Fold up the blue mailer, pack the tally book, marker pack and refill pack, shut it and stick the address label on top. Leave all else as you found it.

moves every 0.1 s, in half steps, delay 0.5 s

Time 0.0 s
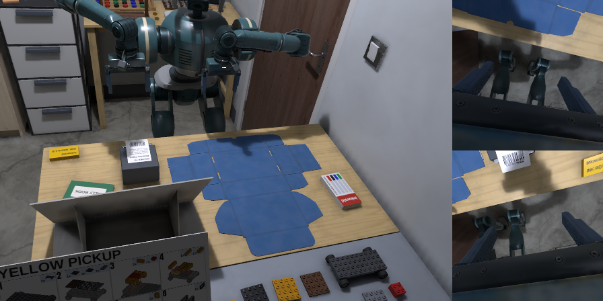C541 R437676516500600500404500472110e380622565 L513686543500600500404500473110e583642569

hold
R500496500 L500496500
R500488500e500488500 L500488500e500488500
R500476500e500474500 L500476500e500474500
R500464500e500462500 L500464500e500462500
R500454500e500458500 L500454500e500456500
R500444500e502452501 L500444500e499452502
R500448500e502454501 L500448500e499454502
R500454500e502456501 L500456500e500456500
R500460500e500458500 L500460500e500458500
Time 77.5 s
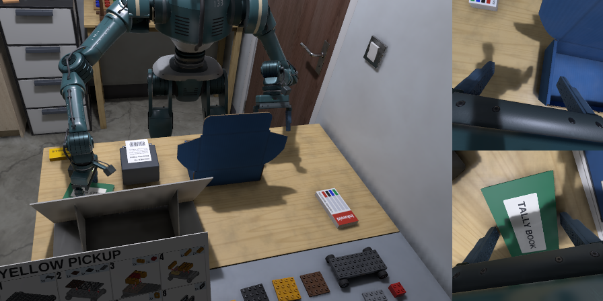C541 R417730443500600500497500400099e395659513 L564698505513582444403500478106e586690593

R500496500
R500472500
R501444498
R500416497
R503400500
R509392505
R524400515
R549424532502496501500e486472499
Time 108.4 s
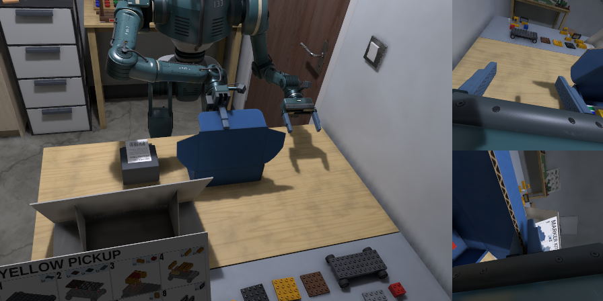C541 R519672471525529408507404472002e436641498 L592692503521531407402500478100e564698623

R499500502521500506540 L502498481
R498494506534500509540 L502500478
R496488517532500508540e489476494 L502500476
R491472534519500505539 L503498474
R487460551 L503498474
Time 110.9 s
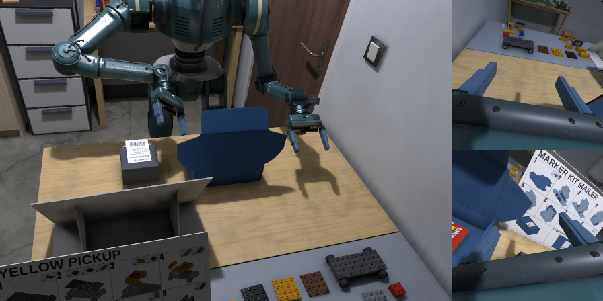C541 R477681473528532409435437458100e390651513 L593690475521531407402500478100e566700594

R478516448511510465500e492494506 L499500489
R494510438511510465500 L499500492
R514502423509512466500 L501500493
R527500416510510469500 L499500494
R537496417509508476500
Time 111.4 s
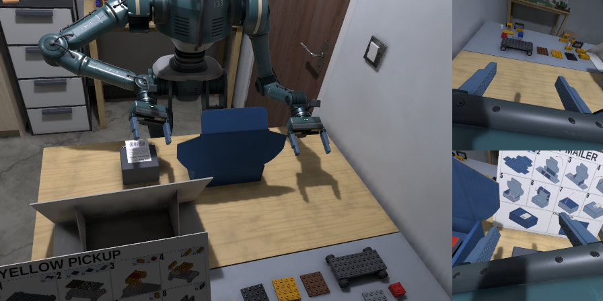C541 R463688465529532410416464461100e377650524 L593690471520531407402500478100e566700590

R538494422505506484500e547504461
R532494438502502491500 L500500500
R523498459
R512500479500500500500
hold
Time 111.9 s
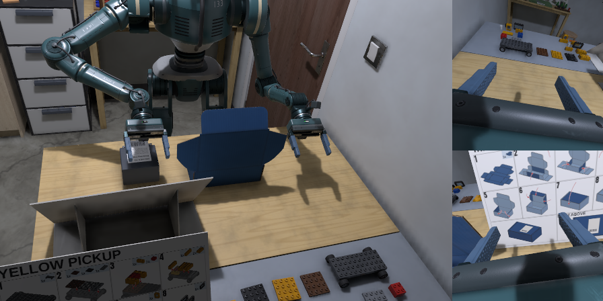C541 R465689446530531410406494467100e380652521 L593690469520531407402500478100e566700588

hold
hold
R510500500 L491500498
R518500500 L483500496
R520498504500498500500 L480500496
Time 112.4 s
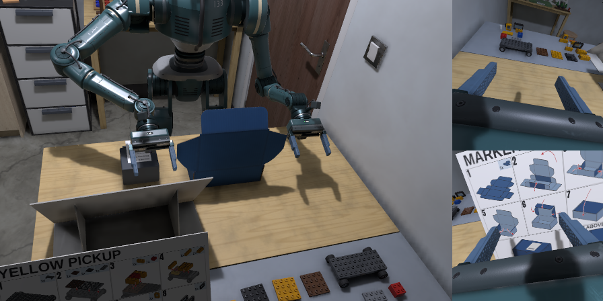C541 R471689434530531410405500469100e388653515 L593690468520531407402500478100e566700588

R518498507 L483498499
R513500513 L485500503
R512500517 L482500509500500500500
R509500523 L479502514
R508500528 L480502518
R509500533 L479502522
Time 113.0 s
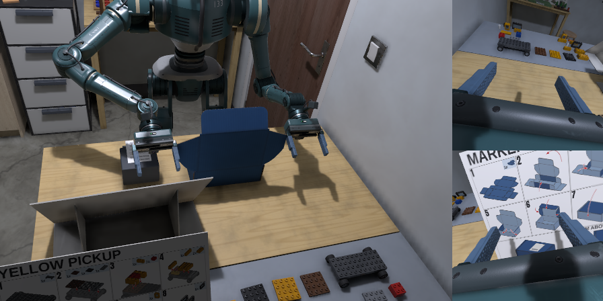C541 R474688434530531410405500468100e390654514 L590690468520531407402500478100e564700587

R509500536 L477502525
R510502539e500500500 L473502527
R511502540e503504500 L470504527
R518502541e508510499 L464504525
R526502541e515514497 L458504523
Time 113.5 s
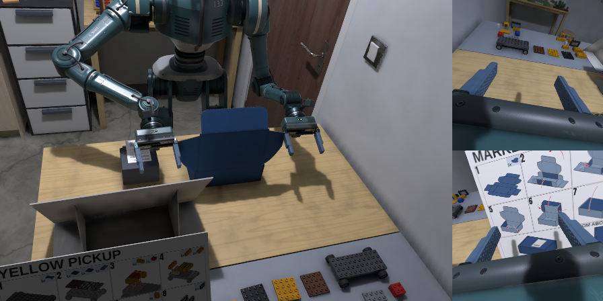C541 R474689438531531410405500467098e389654515 L587690471520531407402500479098e562701590

R532502539 L453504516
R539502534 L450504508
R541498526 L452500499
R537496518 L459496493
R530494511 L469496493
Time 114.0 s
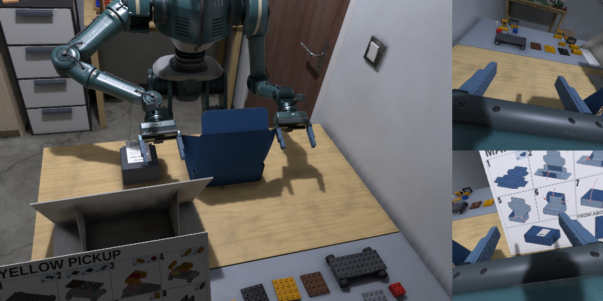C541 R476689448531531410405500467100e388655516 L581690478520531407402499479099e557703597

R524498509 L477496494
R520500511 L477500499
R520504516 L475504503
R517504527e507504498 L473506511
R514508537e502504501 L471508520
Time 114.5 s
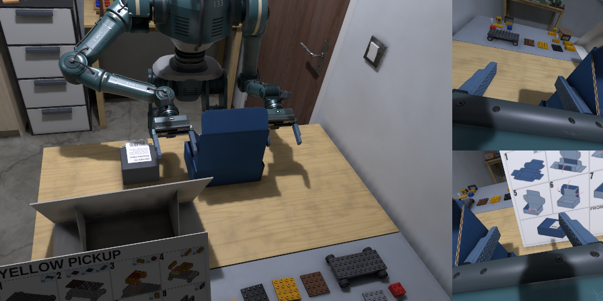C541 R485689455530531410405500468099e395659514 L570690480521531407402500478099e546704598

R511512547e498508506 L469514529
R508520553e494512511 L467520537
R509530559e494516513 L466532542
R509542559e496520515 L466542542
R510550554 L468554536
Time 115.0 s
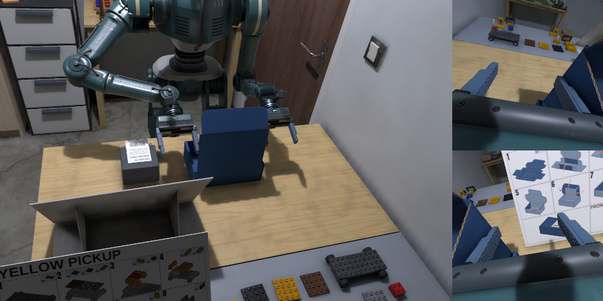C541 R486689457528530409404500471096e397661513 L568690481524530408403501475096e542705599

R512558549 L469560529
R515556538 L472560518
R517548530 L474552510
R518536522 L476540504
R520530519 L479534501
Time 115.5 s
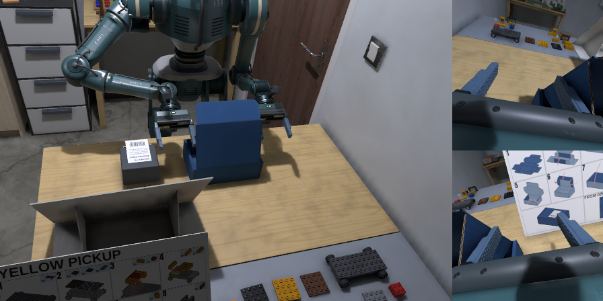C541 R483692467527528408404501472095e394664517 L565693492524528407403499475095e538703612

hold
hold
hold
hold
hold
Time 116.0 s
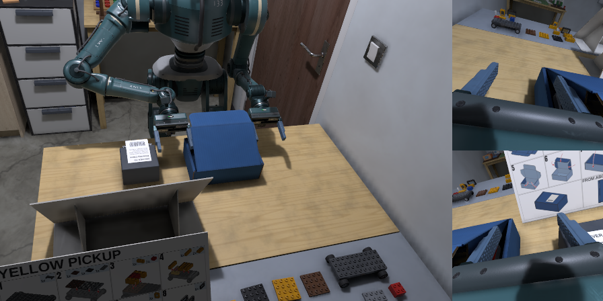C541 R481701474528528408404501471095e393669521 L562702498523528407403499475095e535701622

hold
hold
hold
hold
R499508502 L499508502
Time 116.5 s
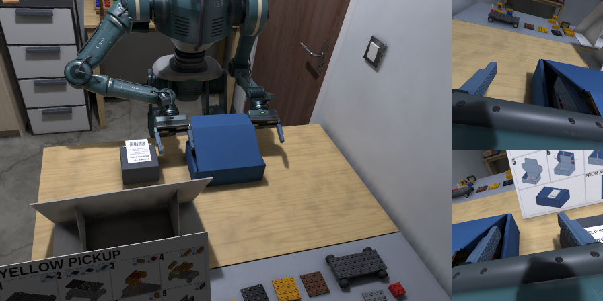C541 R482704475529530409405500470098e394669521 L561705498521531407402500478099e537701622

R499516504 L499516502
R499518504 L499518504
R499512502 L502512504
R487506497e491490498 L512506504
R475498493 L525498505
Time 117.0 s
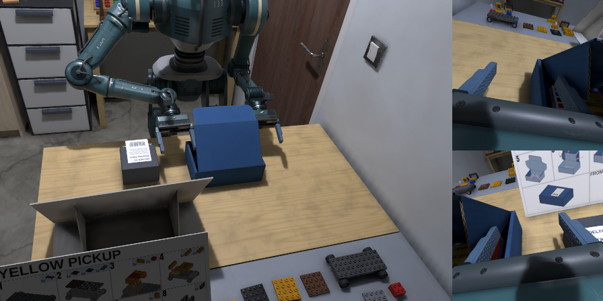C541 R484704476530531410405500468100e395670520 L560705498521531407402500478100e536701622

R464484484 L539484506
R458470479500498503500 L546472504
R470452486503492513500 L531478497504502501500
R488440496504484521500 L511490493512506502500
R498432499506480528500e473434483 L499496492514508501500
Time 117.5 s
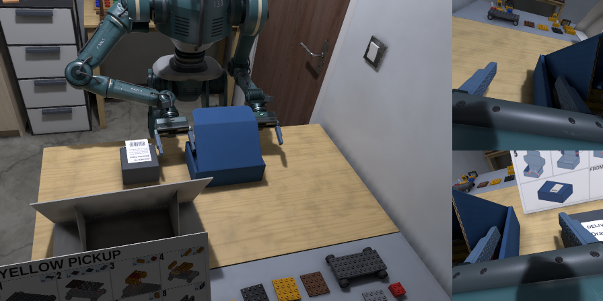C541 R482707476531531410405500468100e394670521 L561708499521531407402500478100e536701623

R498430499507478529500e477430484 L498498490514506501500
R497428500507478529500e477428487 L498500490514506501500
R496430502504478529500 L496500492516508503500
R496430502504478529500 L495500491515508504500
R499430502507478529500 L493500489513506503500
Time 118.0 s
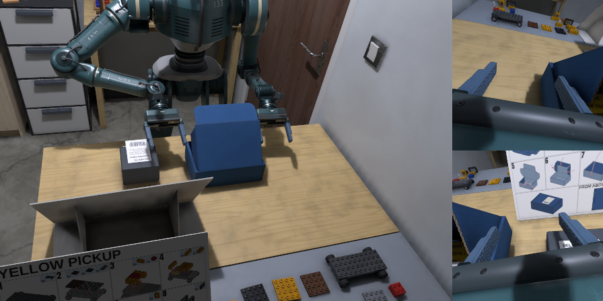C541 R475696473534536413409491460100e385660521 L568704499518536408402500481100e547701622

R496430502507478529500 L492508491512506502500
R496432502507478529500 L491514492512506502500
R496430502506478528500e494436498 L489518494
R497432503507478529500 L490518497
R503436505506478531500 L491516498
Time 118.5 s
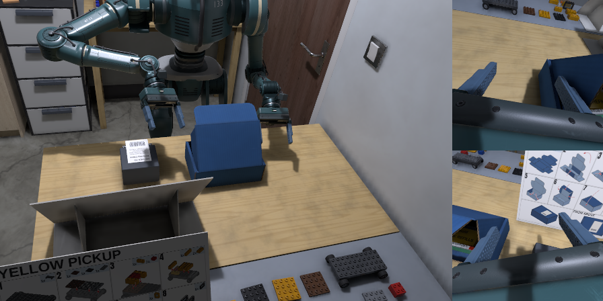C541 R475677474539550423424471442100e379642518 L567704496511548413401500487100e556702616

R513444506507476529500 L493514499
R526452506507476529500 L496516499
R538460508506478528500 L498518499
R557474513504478529500 L500520500
R571486514506478531500e589454454 L502526501
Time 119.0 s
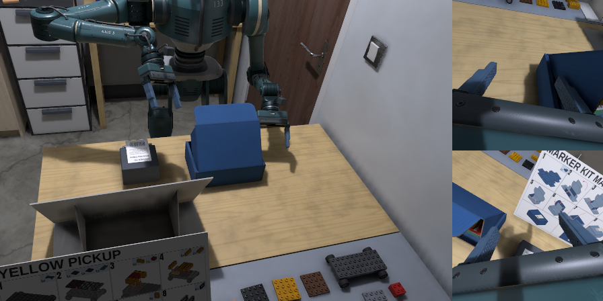C541 R474659475538564434447457427100e378626518 L565707495508553416400500490100e558702612

R585496515506478531500 L503532503
R593502516506478528500 L503532503
R598506516506478528500
R597506514506478528500
R597506514506478528500
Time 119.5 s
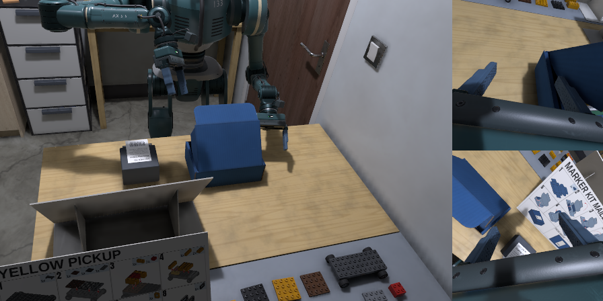C541 R484648478532577445476450417100e389615510 L564710494508551415400499490100e556702613

R592504513506478528500
R578504512504482524500e600482507
R561502508503486518500
R534502502502492510500
R513502500
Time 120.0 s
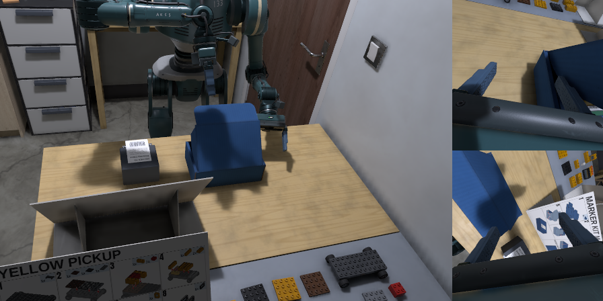C541 R508649482521587454506452412100e419606500 L563710494507550413401496490100e556702614

L503530503
hold
hold
hold
R502502494
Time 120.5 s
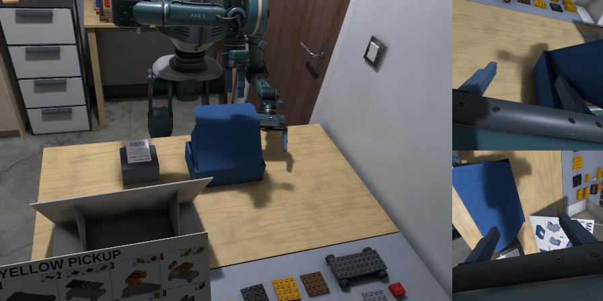C541 R523649485511591460525458413100e442603501 L563710494507549413401496490100e556702614

R504502493
hold
hold
hold
R499524507500500500466 L510510503
R498548519 L515494504
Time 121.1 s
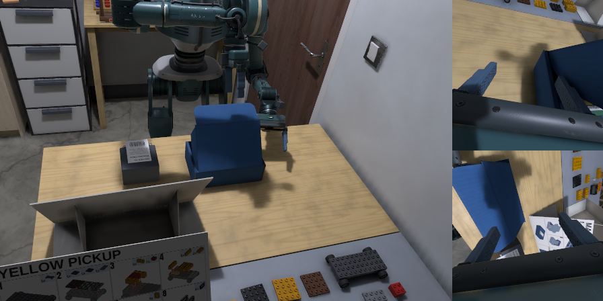C541 R523649485512591459524458413100e442603501 L563710494507549413401496490100e556702614

R497564529
R498564532 L509500502
R496560530500498500500 L503512500
R495556525e501518496 L500520500
R497552523 L502526501
R495552522 L502532501
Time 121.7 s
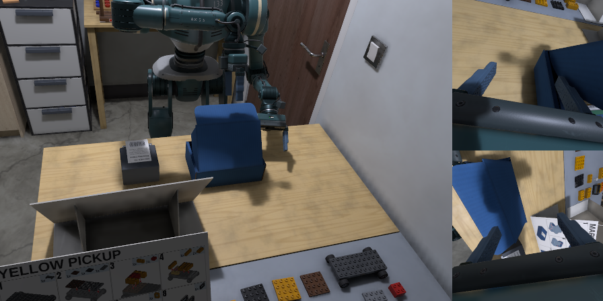C541 R523654486511591459524458413091e442605501 L564710495507552415401497490100e557702614

R495550519
R496550515 L504516501
R498554512
R499558504
R501560496
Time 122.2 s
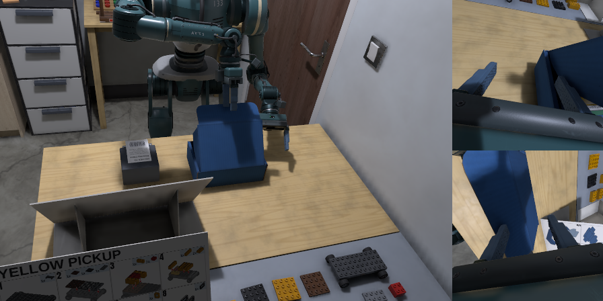C541 R522669494512591459525457413066e443611499 L565710495508551414400498490100e557702614

R502560488 L503504500
R504558485e510524500
R504558485
R504552485
R502546488
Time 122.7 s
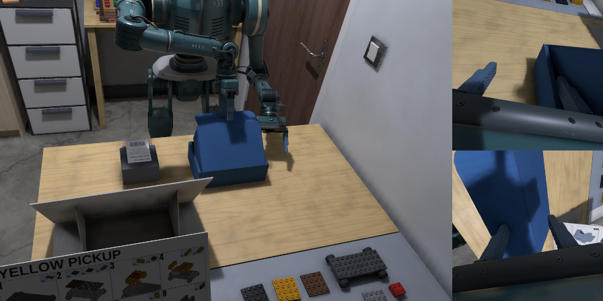C541 R521683497512591460525458413066e444618499 L565714495508553415400499490100e557702614

R502538494 L500500500500500500500
R502534501
R499526504
R498524506
R497516503510500503500
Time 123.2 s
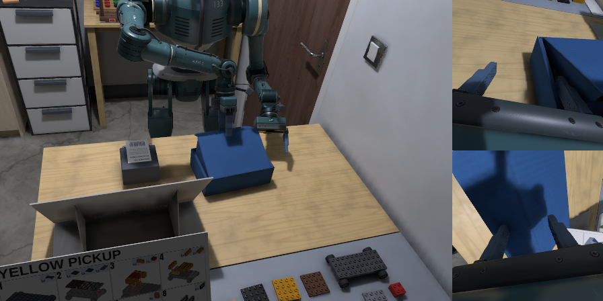C541 R522697495511591460525458413066e446626498 L565714495509553416401500490100e557702614

R499512502521500506500
R500508497526500509500
R500512497528500507500
R500512497519500505500
hold
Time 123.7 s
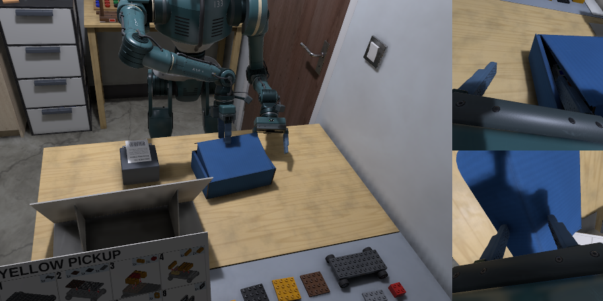C541 R522704495512591460525458413066e447630499 L565714495509553416401500490100e557702614

hold
R504490495494498498500
R507466495488494496500
R509446495484492495500e494462498
R510440498482492493500e496458499 L499496502
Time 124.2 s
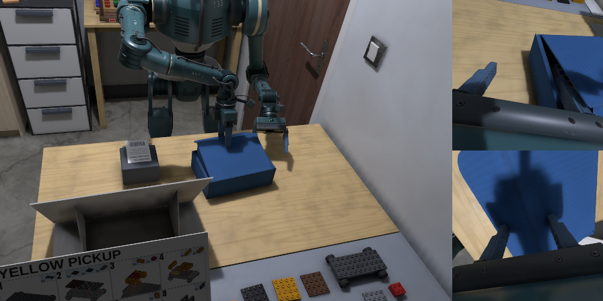C541 R522705495507597477527476407066e446632499 L565714495509553416401500490100e557702614

R510442498482492493500e497460500 L500484503
R510444498482492493500e494464501 L503470503500498500500
R508452499487492494500e500468503 L514464496500494500500
R507464501490494497500e499478502 L522470489500490500500
R503482500e497490500 L528484482500486500500
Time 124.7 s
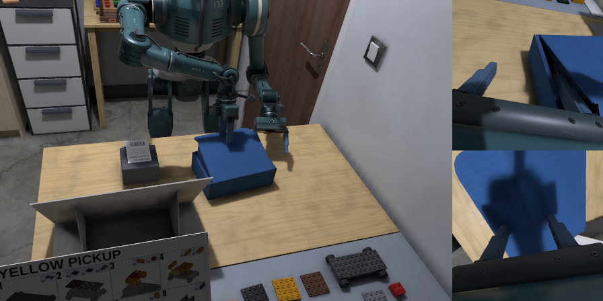C541 R523699495510595471530469410066e446628498 L565714495509553416401500490100e557702614

L529496480500484500500
R500500500500500500500 L519502487500488500500
L507502495
hold
hold
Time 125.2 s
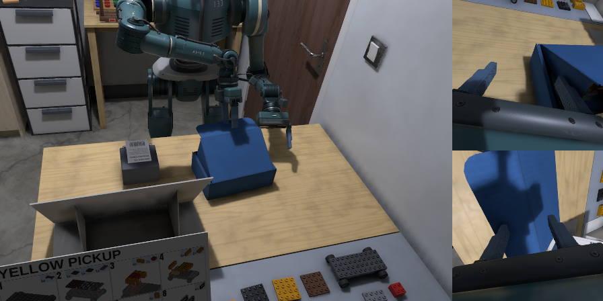C541 R525686494517590459534456417066e445619499 L568707494512553416401500486100e557702611

hold
hold
R500500503
R499500504
hold
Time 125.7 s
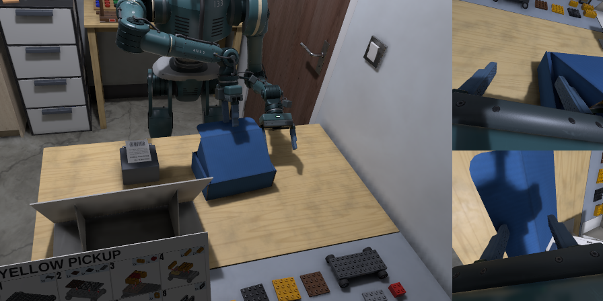C541 R525685494517589458534455417066e445619499 L572707492518553417402500478100e554703607

L500500500
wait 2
R509500502498500499500 L501506493
R517500504497500497500 L503514487500502500500
R525502505496500499500 L503518487
R523502503496500499500 L502518494
R523500503 L498518499
R523500503497502497500 L499524502
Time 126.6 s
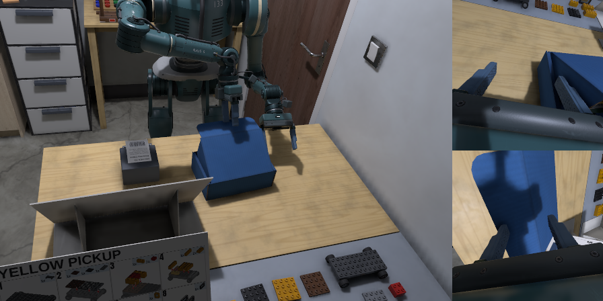C541 R525685495517589458534455417066e445619499 L572707492518553417402500478100e554703607

R523500503497502497500 L500528500
R522502502497500497500 L500534500
R516502500
hold
R503502497
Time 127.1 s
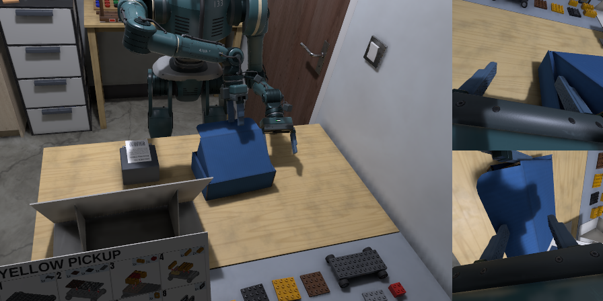C541 R530685496518588456534452419066e450619500 L572710490517552416402500479099e555703607

hold
hold
hold
R501502496
R502502494
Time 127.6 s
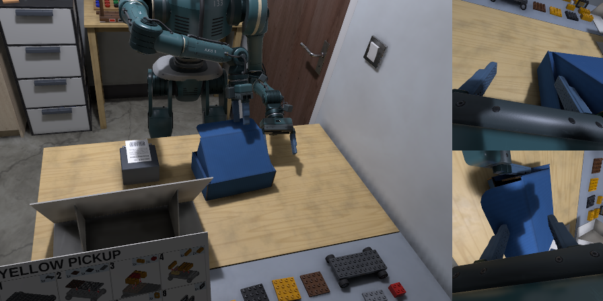C541 R534685497519587454532450420066e454620501 L572710490516550415402497480099e555703608

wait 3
R497538510490502497500 L500532503
R492572519481502495500 L501532506
R492590519476500491500e528544507 L502532507
R496580507475500490500e525542510
R500560500476500491500
R505534491481500492500
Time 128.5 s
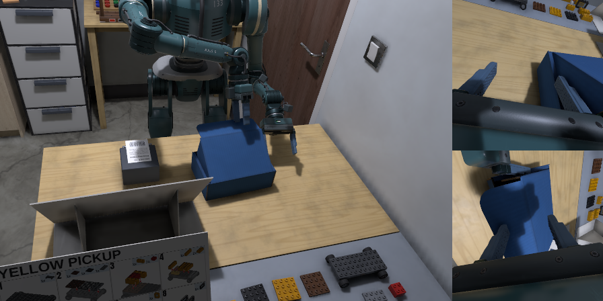C541 R534685497519587454532450420066e454620501 L572710490516550415402496480099e555703608

R507512485
R508498481
R509482476502500501500
R510470472506500502500
R511466470509500505500
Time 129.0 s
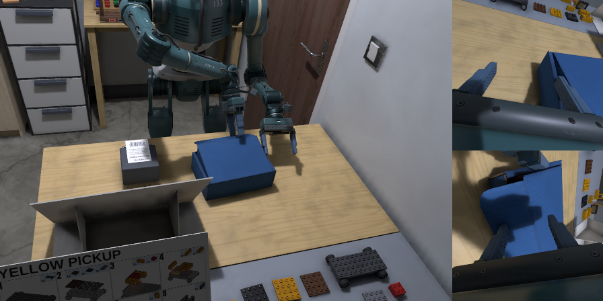C541 R533703500524574438527433431066e460630503 L572710490516549414402496479100e555703608

R511470470512500504500
R508482478
hold
hold
R503500490
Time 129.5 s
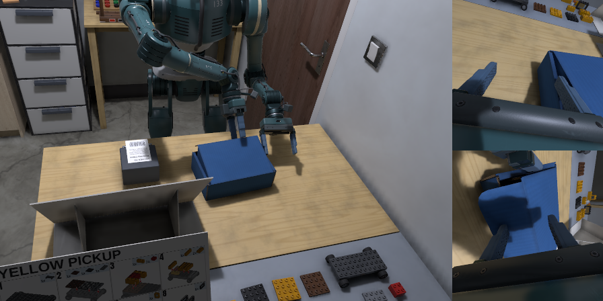C541 R534701497526573436527431433067e460629503 L572710490517549415402496479100e555703608

R503500490500500500500
R504504485503500503500
R506504479506500502500
R510494472509502505500
R511482465511502506500
R512480463513500506500
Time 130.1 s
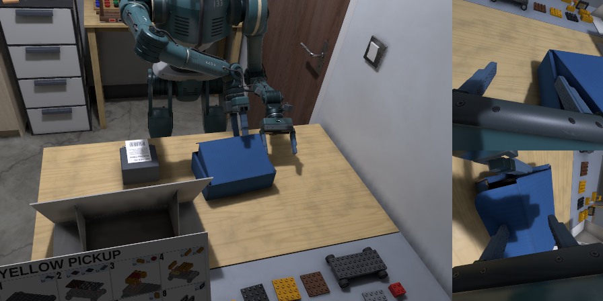C541 R536697494524577441528436429067e458626502 L572710490517549415402496479100e555703608

R512486466515500504500
R510498472513500506500e502494501
R506508479512500504500
R504508485506500502500
hold
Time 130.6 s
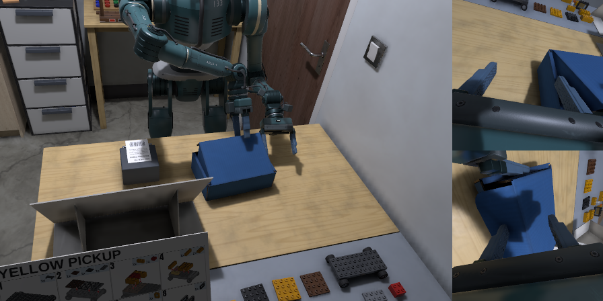C541 R537695491521582446530443424067e458625502 L572710490517549415402496479100e555703608

hold
R502512491502500501500
R501524493506500502500
R499530494506500502500
R498528496505500504500
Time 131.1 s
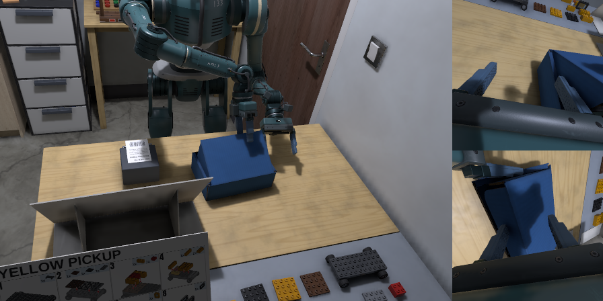C541 R538694487518588457533453418067e458625502 L572710490517549415402496479100e555703608

R498528499505500504500
R497530500507500504500
R498530499513500506500
R499530494518500507500
R499524494521500509500
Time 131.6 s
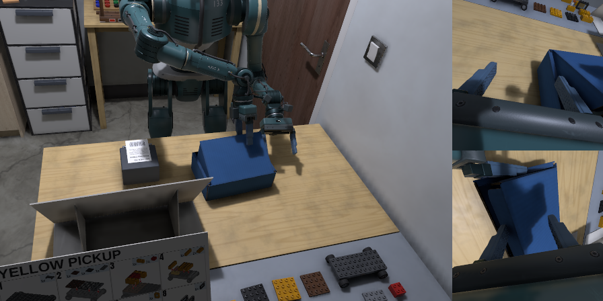C541 R538698487516590460533457416067e458627502 L572710490517549415402496479100e555703608

R499514494519500508500
R501508496513498506500
hold
hold
hold
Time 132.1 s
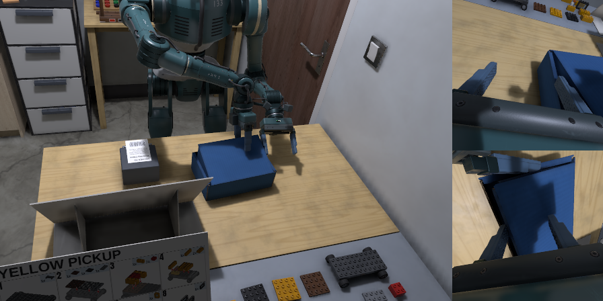C541 R538705489512595470535467412067e460632503 L572710490517549415402496479100e555703608

R498504499512500504505
R495508506525500510500
R492518516531500512500
R493524525528500510500
R495524519518500507500
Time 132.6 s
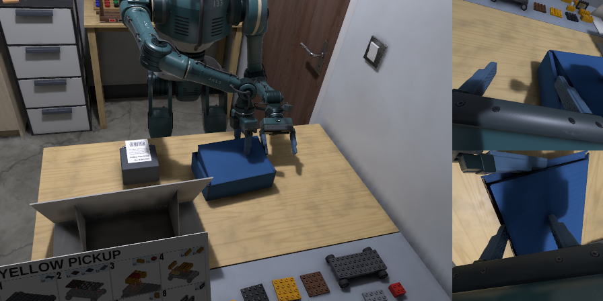C541 R538706489508597479536478410067e461634503 L572710490517549415402496479100e555703608

R498520512
R501516506e506502502
R502512501
R502508501
hold
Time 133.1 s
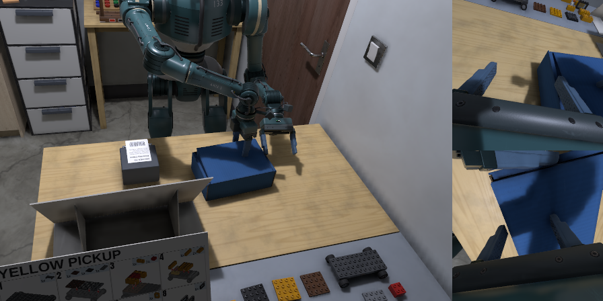C541 R536709491501600496537496407073e463638505 L572710490516549415402496479100e555703608

hold
R498478499503498500478 L505510504
R489450494501496498500 L509488502
R464438478495492493500 L507466501517502495500
R436448468489488488500 L503452500520504498500
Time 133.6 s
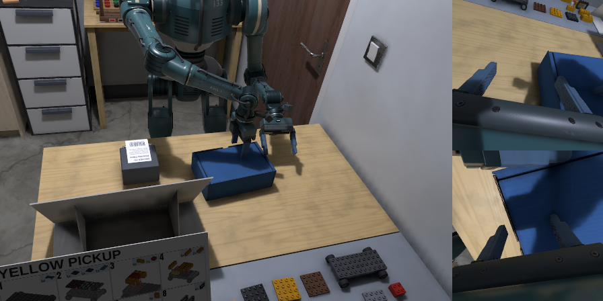C541 R536711493500600498537498407072e464639505 L572710490516549415402496479100e555703608

R413470458484484485500e381466465 L493458499528506500500
R406488457481482482500e371474475 L486474501533506504500
R402498459478480482500e368486488 L483482502535506505500e518488427
R401498463478480482500e366490499 L482486503535506505500
R401498476480480481500 L481490505535506505500
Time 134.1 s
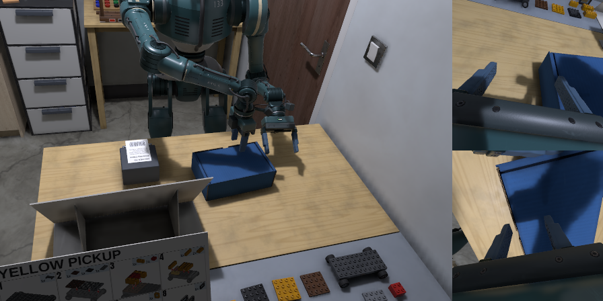C541 R533703491502600497540496408051e458635502 L573707490516554418402498479100e557703606

R402498487478482479500 L483492505533506507500
R402498500476482478500 L490492502522504505500
R404498510478482477500
R408498518478484477500
R409496524476484475500 L500502500
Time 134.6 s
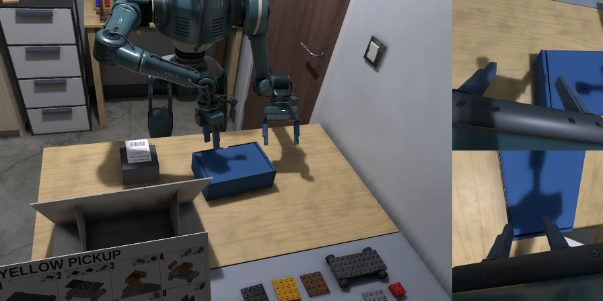C541 R508699481520596481552473419050e425629497 L570700490510575435401500485100e563701588

R408496528476484475500
R408496534476484475500
R410496538475486477500
R416496540476486478500
R436496531483490483500
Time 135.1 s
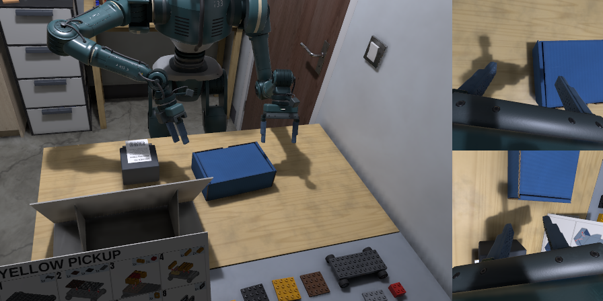C541 R483698481543584467555447436050e388631509 L568698491506585447401500488100e565698579

R458498520489494488500
R473500514494496492500
R473500514494496492500
R475500515495494491500
R475500515495494491500
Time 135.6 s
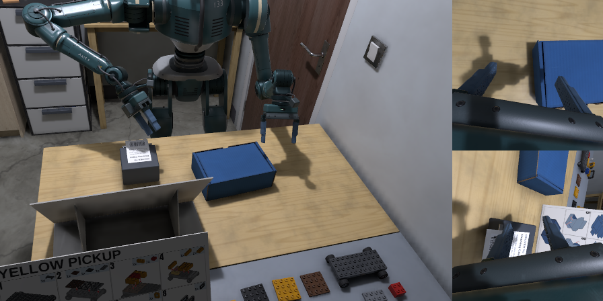C541 R460696490564564457549423458050e361632540 L568698491506585447401499488100e565698579

R476500511494496492500
R477498509494498495500e495478516 Le500498500
R480498509495496496500e498474506
R480500512497496495500e499474504 Le499496504
R480500512495496493500e499480507
